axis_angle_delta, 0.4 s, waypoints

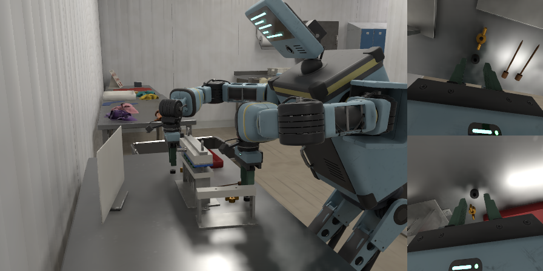R 563 -243 48, -1 -1 -100, -1 -100 1, 38. L 378 90 47, 0 0 -100, 1 -100 0, 38. Base. Camera 756 1099 449, -22 -95 -22, -97 23 -1

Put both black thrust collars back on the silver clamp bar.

right position: 0.2 0.1 -3.5; rotation: 0.08 -0.15 0.99 0.5
left position: 0.1 0.1 -3.5; rotation: -0.15 -0.99 0.00 0.5
base: 0.0 0.0 0.0
